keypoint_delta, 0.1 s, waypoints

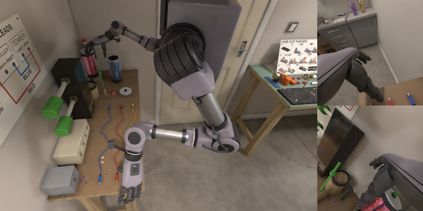R -399 535 1029, -34 93 -14, -81 -37 -46, 96, tips 15 -12 123, 26 105 124, 5 106 125, -16 106 122, -40 102 103. L -125 668 246, -39 92 4, -25 -14 96, 96, tips 15 12 123, 26 -105 124, 5 -106 125, -16 -106 122, -40 -102 103. Base. Camera 813, 2 70 72, 100 -3 0

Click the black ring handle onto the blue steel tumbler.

R479519466499493540520517498i500500500r500500500 L500500500500500500500500500 B500500500
